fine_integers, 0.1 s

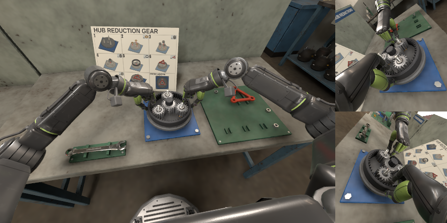R 473 -162 66, 1 15 -99, 36 92 15, 6, tips 15 30 124, 16 57 126, 6 45 63, -10 43 56, -22 42 51. L 483 3 68, 1 -18 -98, -32 93 -17, 4, tips 13 -32 124, 16 -58 125, 7 -45 63, -10 -43 56, -22 -42 51. Base. Head -9 50. Camera 99 -13 488, 63 -10 -77, -16 -99 0
47266,-16177,6611,-5654,-30643,-2406,625,1514,2982,12442,1616,5725,12587,646,4491,6273,-1015,4280,5573,-2166,4173,5106,48289,333,6827,5114,-30655,2740,443,1313,-3210,12411,1615,-5780,12514,661,-4527,6299,-1038,-4301,5569,-2207,-4204,5086,0,0,0,-1569,8742

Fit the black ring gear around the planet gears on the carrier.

47241,-16253,6575,-5642,-30621,-2368,1201,1614,2582,12342,1516,6525,12487,646,4491,6473,-1015,4180,5773,-2166,4073,5206,48356,358,6803,5178,-30620,2728,1002,1513,-2811,12411,1615,-6280,12514,657,-4535,6300,-1067,-4240,5594,-2146,-4138,5059,-9,-1,-1,-1565,8740
